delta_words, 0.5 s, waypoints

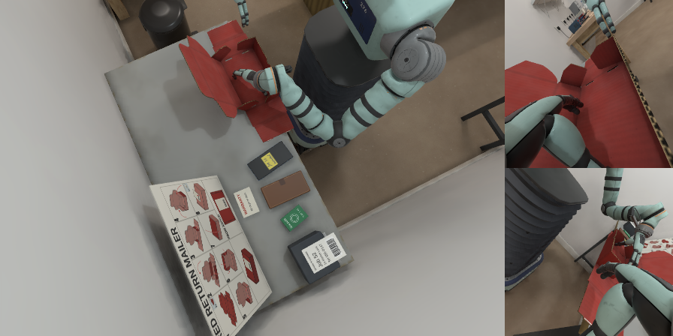R -48 933 761, -5 100 1, 36 3 -93, 81, tips 13 -29 92, 18 108 92, 4 108 93. L -4 955 472, -2 100 1, 82 2 -57, 81, tips 16 22 98, 18 -103 95, 3 -101 98. Base. Camera 1772, 0 98 18, 100 0 0

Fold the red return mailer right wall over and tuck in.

R left 40 down 40 away 60 tipnear 15 cw 9 tipright 7t500498498i500503498m500503498 L up 60 near 40 cw 13 close 1t496507494i500496497m500493495 B500500500
